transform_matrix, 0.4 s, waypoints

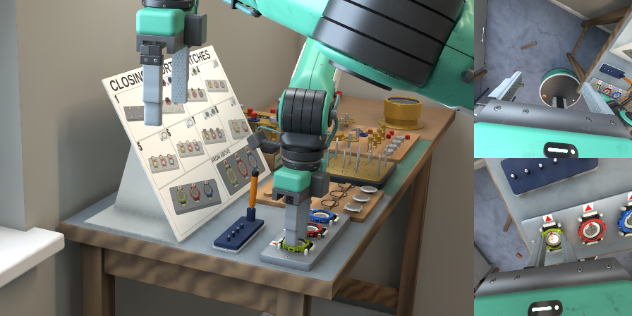R 482 -53 38, 0 0 -100, -30 -95 0, 27. L 629 217 309, 0 0 -100, 0 -100 0, 110. Base. Camera 373 1141 545, 17 -94 -30, -98 -19 4
right matrix: 0.955 -0.297 0.003 0.482 -0.297 -0.955 -0.002 -0.053 0.004 0.001 -1.000 0.038; gripper: 0.027
left matrix: 1.000 0.000 -0.002 0.629 0.000 -1.000 0.000 0.217 -0.002 0.000 -1.000 0.309; gripper: 0.110
base: 0.000 0.000 0.000

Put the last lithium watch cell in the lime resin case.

right matrix: 0.955 -0.297 0.002 0.481 -0.297 -0.955 -0.002 -0.054 0.003 0.001 -1.000 0.040; gripper: 0.005
left matrix: 1.000 0.000 0.000 0.629 0.000 -1.000 0.001 0.218 0.000 -0.001 -1.000 0.309
